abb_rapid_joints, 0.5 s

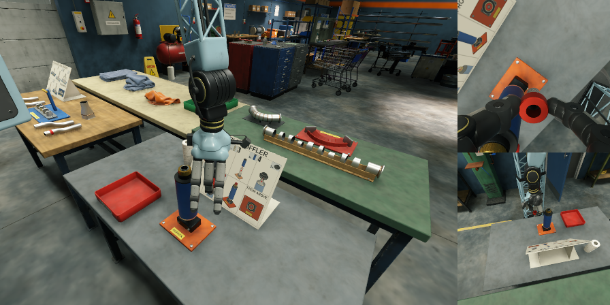R joints 10 56 -20 127 93 17 47, 471 -222 287, -1 1 -100, -95 -32 0, 27, tips 0 -26 175, 30 106 172, 0 24 178, -30 106 172. Torso joints 884. Base. Camera 37 -438 702, 78 30 -54, 38 -92 4
MoveAbsJ [9.6,56.5,-20.2,126.5,92.5,17.0,47.2], vmax, fine, tool0;
g_MoveTo 27.4;
Set_thumb [0.0,-26.3,175.3];
Set_index [30.3,105.6,171.6];
Set_middle [0.0,24.4,177.7];
Set_ring [-30.3,105.6,171.6];
Set_torso [884.1];
Set_base [0.0,0.0,0.0];

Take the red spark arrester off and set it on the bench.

MoveAbsJ [13.9,71.7,-19.5,117.0,112.1,19.8,41.5], vmax, fine, tool0;
g_MoveTo 11.7;
Set_thumb [0.0,1.7,162.3];
Set_index [30.3,102.7,172.8];
Set_middle [0.0,-18.8,154.6];
Set_ring [-30.3,101.4,173.2];
